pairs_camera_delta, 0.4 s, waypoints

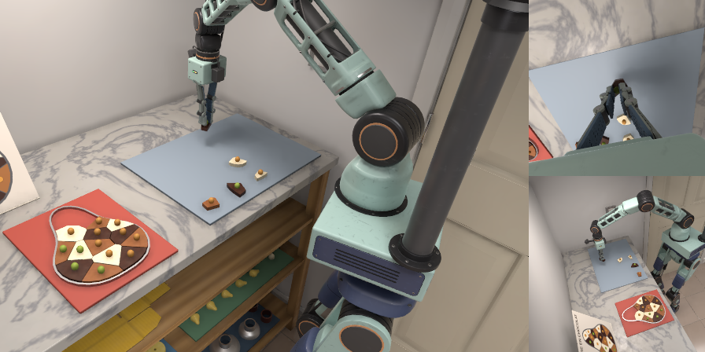R -173 -175 1319, -10 82 57, 61 -40 69, 12. Base. Camera 719, 10 -82 -56

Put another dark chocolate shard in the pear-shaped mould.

position x=-73 y=+65 z=-113 rotation rx=-0.5 ry=+1.8 rz=+1.4 grip=-12
